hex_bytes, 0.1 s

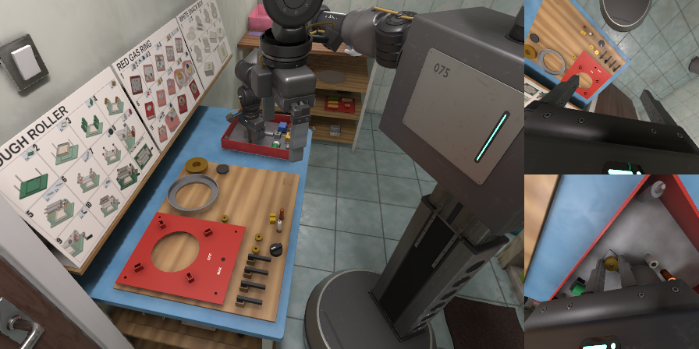R -41 741 984, 0 100 0, -62 0 78, 24. L 32 292 412, 0 100 0, 33 0 -94, 110. Base. Camera 779, 0 69 73, 100 0 0

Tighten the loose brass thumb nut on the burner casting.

800800800802801A78FFF800800800800800800000800800800
